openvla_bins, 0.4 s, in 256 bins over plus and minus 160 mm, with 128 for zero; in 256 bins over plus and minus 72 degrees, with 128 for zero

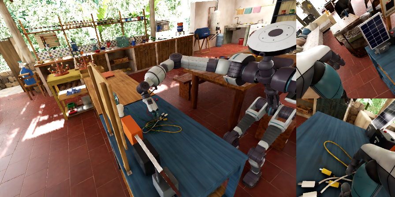R 65 147 1054, 27 84 48, 22 43 -87, 12, tips 24 35 133, 26 80 135, 9 54 93. L 449 82 359, 11 87 48, 87 -32 37, 119, tips 21 14 152, 30 -130 154, 6 -130 154. Base. Camera 676, -11 -87 -48

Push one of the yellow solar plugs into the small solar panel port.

134 142 140 121 126 123 10 128 130 128 129 122 128 128 128 128 128 128 128 128 128 128 255 128 128 128 128 128 128 128 128 128 128 128 128
